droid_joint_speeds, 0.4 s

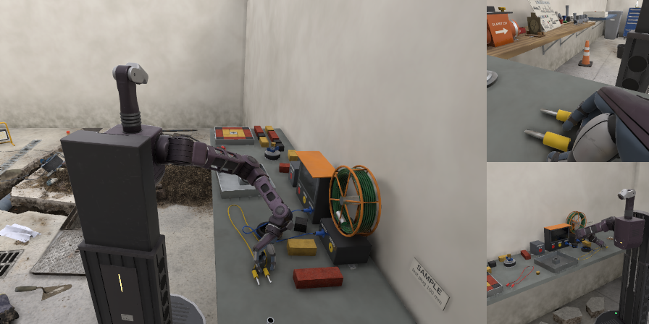R joints 59 42 130 93 60 58 -41, -97 -501 18, -59 -24 -77, -38 93 0, 18, tips 13 17 105, 13 59 106, 6 37 63, -9 34 55, -18 33 50. Torso joints 694. Base. Camera -858 -493 776, 90 10 -43, 13 -99 4

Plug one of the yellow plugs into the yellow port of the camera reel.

[-0.03, 0.00, 0.04, -0.03, 0.00, 0.00, 0.03, 0.92, -0.001, 0.013, 0.000, 0.000, -0.020, 0.001, 0.000, 0.000, 0.000, 0.000, 0.000, 0.000, 0.000, 0.000, 0.000, 0.000, 0.000, 0.000, 0.000]
